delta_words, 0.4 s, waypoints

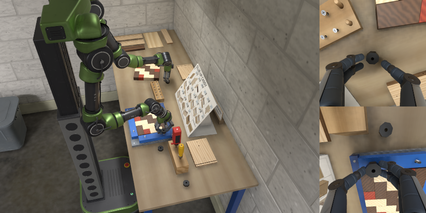R 27 1266 1102, 0 100 0, -97 0 -24, 25, tips 0 -21 144, 12 21 146, -12 20 146. L 63 1297 1659, 1 100 0, 28 0 96, 38, tips 0 28 145, 12 -28 146, -12 -28 146. Base. Camera 1345, 0 69 72, 100 0 0

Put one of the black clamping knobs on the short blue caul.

R right 1 down 12 away 1 cw 5 close 15t500520492i500479492m500482494 L down 25 away 1 tipaway 0 close 12t500496501i500506500m500507500 B500500500
